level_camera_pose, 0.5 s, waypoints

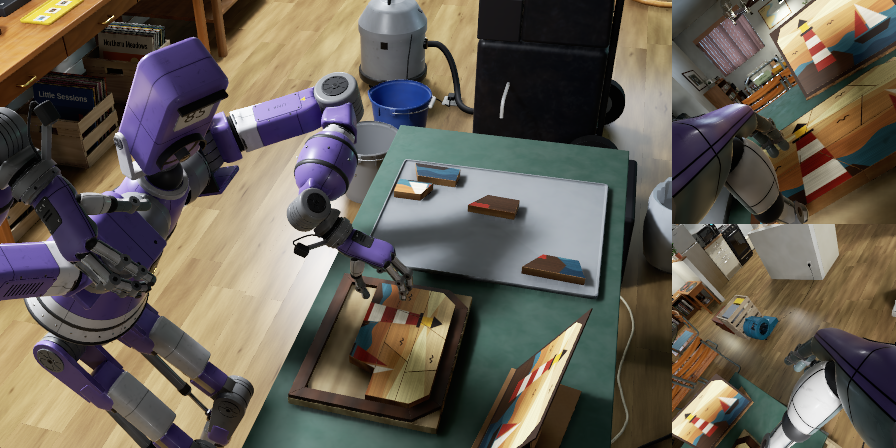R -277 648 858, 75 57 32, 13 35 -93, 96, tips 15 -12 123, 21 106 124, 4 106 125, -13 107 122. L 46 1087 1248, 25 96 -9, -92 26 30, 64, tips 15 -7 124, 24 -87 126, 6 -87 125, -10 -41 63. Base. Camera 1151, -3 59 81, 100 4 0
R431662465575557532513535407096t500500500i500500500m500500500r500500500 L511772562525596491408526530064t500500500i500500500m500500500r500500500 B500500500

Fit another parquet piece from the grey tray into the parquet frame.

L526759570530594482420535549066t500501500i500499500m500499500r500500502
